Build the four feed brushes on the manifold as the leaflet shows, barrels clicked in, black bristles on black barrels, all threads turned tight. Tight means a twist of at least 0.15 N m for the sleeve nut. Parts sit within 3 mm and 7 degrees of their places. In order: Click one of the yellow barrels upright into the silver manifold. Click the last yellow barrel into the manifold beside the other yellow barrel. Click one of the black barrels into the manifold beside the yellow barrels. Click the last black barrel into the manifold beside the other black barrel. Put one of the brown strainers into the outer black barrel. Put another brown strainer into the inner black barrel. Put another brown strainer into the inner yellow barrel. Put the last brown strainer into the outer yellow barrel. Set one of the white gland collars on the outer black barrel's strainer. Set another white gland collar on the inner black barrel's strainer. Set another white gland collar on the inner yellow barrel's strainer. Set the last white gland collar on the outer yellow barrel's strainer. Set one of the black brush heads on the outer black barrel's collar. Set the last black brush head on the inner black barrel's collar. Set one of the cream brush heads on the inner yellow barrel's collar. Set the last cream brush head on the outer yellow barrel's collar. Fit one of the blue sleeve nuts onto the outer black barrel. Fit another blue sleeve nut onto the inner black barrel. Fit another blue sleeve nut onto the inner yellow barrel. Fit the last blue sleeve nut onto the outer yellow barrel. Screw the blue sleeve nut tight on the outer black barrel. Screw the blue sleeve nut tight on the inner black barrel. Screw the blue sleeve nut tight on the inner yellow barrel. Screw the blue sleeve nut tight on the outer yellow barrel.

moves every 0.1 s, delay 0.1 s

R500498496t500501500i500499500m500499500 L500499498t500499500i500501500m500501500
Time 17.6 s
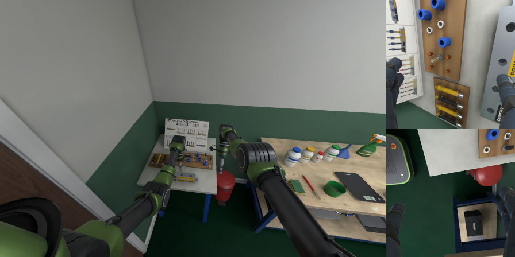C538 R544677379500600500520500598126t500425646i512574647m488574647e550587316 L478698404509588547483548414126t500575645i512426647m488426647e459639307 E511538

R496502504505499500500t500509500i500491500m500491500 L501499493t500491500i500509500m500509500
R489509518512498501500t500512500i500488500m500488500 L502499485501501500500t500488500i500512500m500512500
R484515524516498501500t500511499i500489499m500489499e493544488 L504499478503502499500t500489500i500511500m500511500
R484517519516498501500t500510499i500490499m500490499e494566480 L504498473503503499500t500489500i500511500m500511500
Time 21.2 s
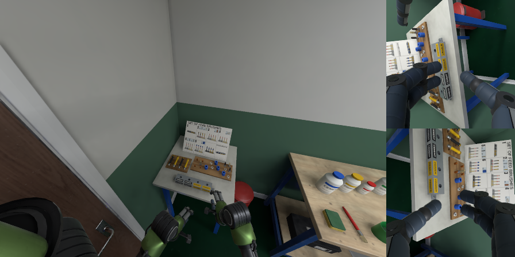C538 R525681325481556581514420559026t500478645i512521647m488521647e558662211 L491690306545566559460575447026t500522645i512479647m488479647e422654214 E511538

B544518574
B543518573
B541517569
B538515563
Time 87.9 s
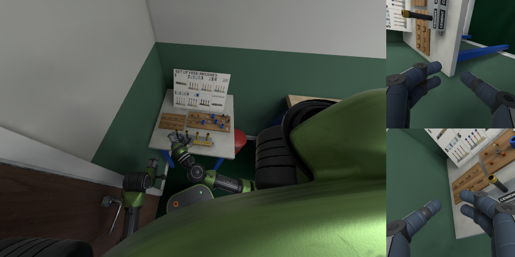C560 R476654325478542588571569485025t500478646i512521647m488521647e584645251 L446679294505566575496575434026t500522645i512479647m488479647e441645179 E478560

R500472500e500473500 L501473500e500473500
R500474500e500473500 L501475500e500473500
R500480500e500473500 L500480500e500472499
R500488500 L500488499
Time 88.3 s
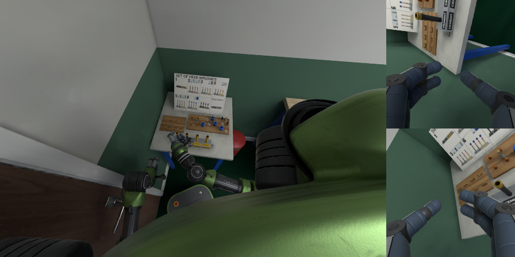C560 R476654325478542588571569485025t500478646i512521647m488521647e584645251 L446680294505566575496575434026t500522645i512479647m488479647e440645179 E478560

hold
hold
hold
hold
hold
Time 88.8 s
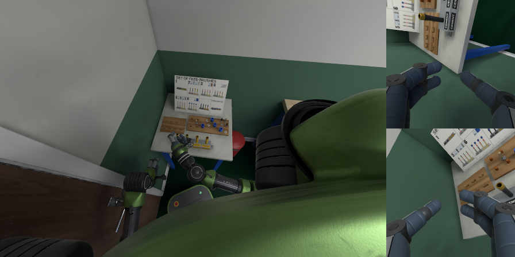C560 R476655326478542588571569485025t500478646i512521647m488521647e584645251 L446681294505566575496575434026t500522645i512479647m488479647e440645179 E478560

R503505506497504502500t500505500i500495500m500495500 L500499500
R507511514493510504500t500509497i500494498m500494498
R512521526488517508500t500503500i500497500m500497500
R517529535483524511500t500509497i500493498m500493498
R520536543479530514500t500517492i500487495m500487495
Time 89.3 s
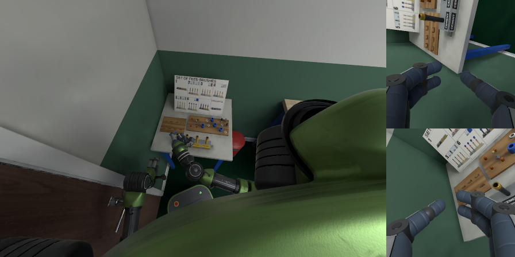C560 R478660331486548586564571471015t500484645i512516646m488516646e578647249 L446681294505566575496575434026t500522645i512479647m488479647e440645179 E478560

R523540548477534515500t500498501i500501501m500500501
R525542551476536516500m500505502
R526543552476537517500
R526543552476537517500i500503501
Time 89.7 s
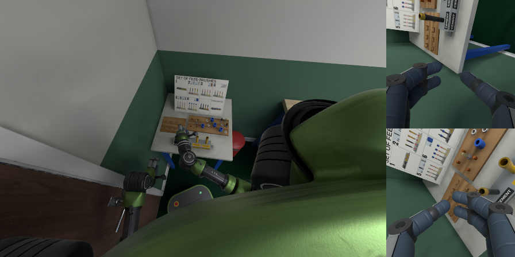C560 R486673346506568573534567434011t500486645i512514646m488514646e561652251 L446681294505566575496575434026t500522645i512479647m488479647e440645179 E478560

R527543552476537518500
R528542552476537518500
R528542552476537518500
R528542551475537517500
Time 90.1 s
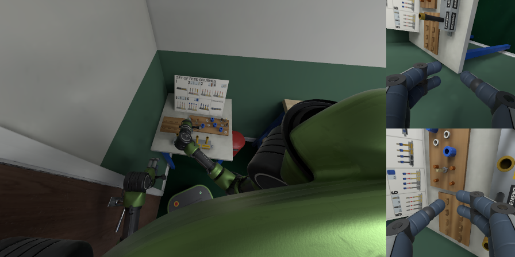C560 R495688363515587546489548413015t500484645i512516647m488516646e544654262 L446681294505566575496575434026t500522645i512479647m488479647e441645179 E478560

R528542549475536517500
R525541543477533516500
R521540534479528515500
R515535523484522512500
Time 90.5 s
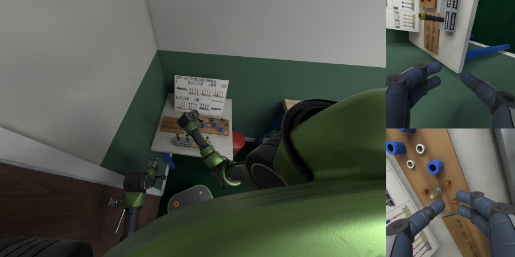C560 R504703378509598515448518416015t500483645i512516647m488516646e533651282 L446681294505566575496575434026t500522645i512479647m488479647e441645179 E478560

R509529513488516509500
R505519505493509505500
hold
R501503500499501501500
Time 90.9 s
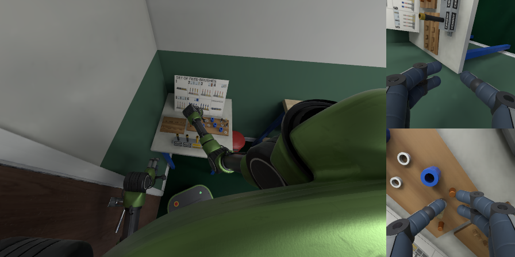C560 R506712382501600501433501425015t500483645i512516647m488516646e531648290 L446681293505566575496575434026t500522645i512479647m488479647e440645178 E478560

hold
hold
hold
R500508499
R500516499
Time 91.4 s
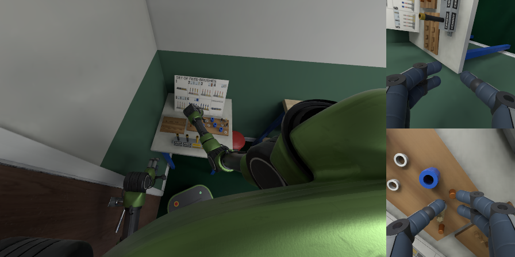C560 R507713382500600500433500426015t500483645i512516647m488516646e531648291 L446681293505566575496575434026t500522645i512479647m488479647e441645178 E478560

R500520498
R500519499
R500513499
hold
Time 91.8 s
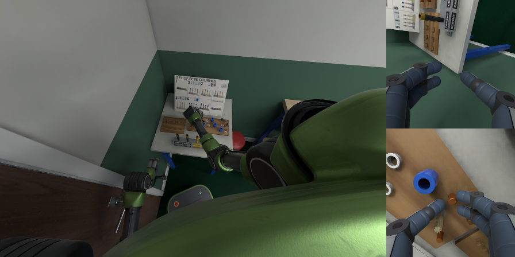C560 R506719382500600500433500426015t500483645i512516647m488516646e530648292 L446681293505566575496575434026t500522645i512479647m488479647e441645178 E478560

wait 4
R501499499
hold
hold
Rt500505500i500495500m500496500
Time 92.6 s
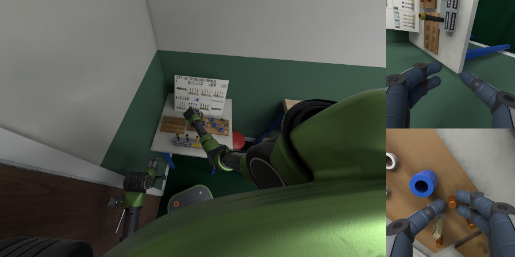C560 R507720382500600500433500426015t500483645i512516647m488516646e530648292 L446681293505566575496575434026t500522645i512479647m488479647e441645178 E478560

hold
Rt500505500i500495500m500496500
Rt500505500i500494500m500496500
Rt500505500i500495500m500496500
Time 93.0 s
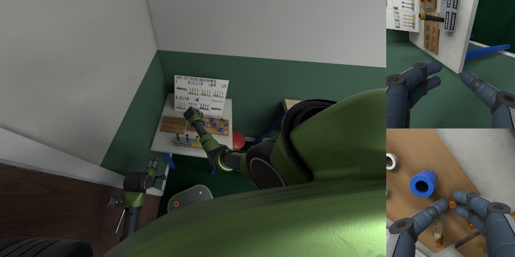C560 R507720382500600500433500426005t500489646i512510647m488512646e530648292 L446681293505566575496575434026t500522645i512479647m488479647e441645178 E478560

Rt500501500i500494500m500501500
Rt500502499i500499499m500498499
hold
R501495499t500503499i500500499m500496499
